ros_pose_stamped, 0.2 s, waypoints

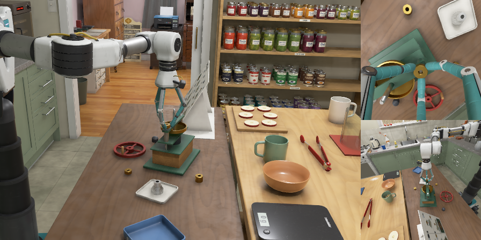R 627 -127 181, 0 0 -100, -100 -8 0, 21, tips 0 -17 199, 16 7 199, -14 9 198. Base. Camera 564 -1395 700, 8 93 -37, 100 -8 3
pose: {position: {x: 0.6267, y: -0.1268, z: 0.1810}, orientation: {x: 0.735, y: -0.679, z: -0.001, w: 0.001}}
gripper: {position: 0.0211}
thumb: {thumb_x: 0.0000, thumb_y: -0.0171, thumb_z: 0.1986}
index: {index_x: 0.0158, index_y: 0.0071, index_z: 0.1992}
middle: {middle_x: -0.0136, middle_y: 0.0091, middle_z: 0.1982}
base: {forward: 0.0000, left: 0.0000, turn_left: 0.000}

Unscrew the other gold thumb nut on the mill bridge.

pose: {position: {x: 0.6260, y: -0.1273, z: 0.1817}, orientation: {x: 0.905, y: -0.426, z: -0.001, w: 0.001}}
gripper: {position: 0.0061}
thumb: {thumb_x: 0.0000, thumb_y: -0.0061, thumb_z: 0.1946}
index: {index_x: 0.0018, index_y: -0.0029, index_z: 0.1932}
middle: {middle_x: -0.0016, middle_y: 0.0011, middle_z: 0.1932}
base: {forward: 0.0001, left: 0.0000, turn_left: 0.000}
